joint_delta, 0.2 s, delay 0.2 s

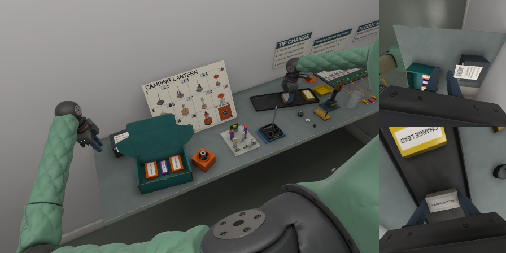R joints 74 56 -102 74 88 -64 -49, 836 -555 903, 0 0 -100, -93 38 0, 69. L joints 42 53 -34 89 72 -100 -79, 802 493 1082, -3 -17 -99, 98 -18 0, 20. Torso joints 887. Base. Camera 22 327 1805, 68 -22 -70, -40 -91 -10

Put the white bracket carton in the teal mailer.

R500501499503495502504495 B500500500
